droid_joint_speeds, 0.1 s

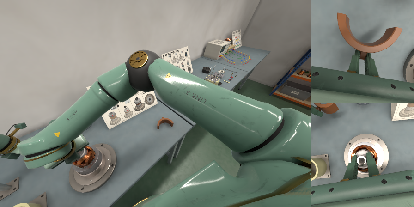R joints 105 -19 -116 85 -123 70 -108, 402 178 187, 41 15 -90, 35 -94 0, 22. L joints 87 46 -120 59 -83 57 138, 562 408 73, 17 -11 -98, -54 -84 0, 13. Torso joints 436. Base. Camera 111 -35 617, 65 -31 -69, -44 -90 0

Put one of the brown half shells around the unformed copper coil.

[-0.07, -0.03, -0.06, -0.05, -0.04, -0.04, 0.04, 0.89, 0.00, 0.01, 0.00, 0.01, 0.00, 0.00, 0.00, 1.00, 0.000, 0.000, 0.000, 0.00]
